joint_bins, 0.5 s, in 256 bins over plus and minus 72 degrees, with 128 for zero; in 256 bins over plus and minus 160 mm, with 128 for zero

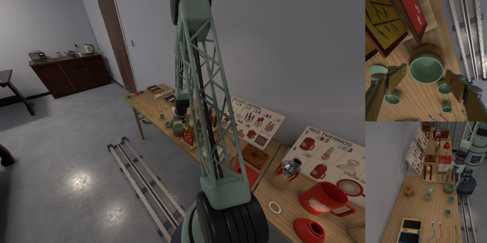R joints 31 43 126 0 -11 0, 659 -381 92, 32 -19 -93, 51 86 0, 106. Torso joints 166. Camera 42 152 825, 56 -52 -64, -68 -73 0

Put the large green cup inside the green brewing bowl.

128 124 128 128 132 128 153 128
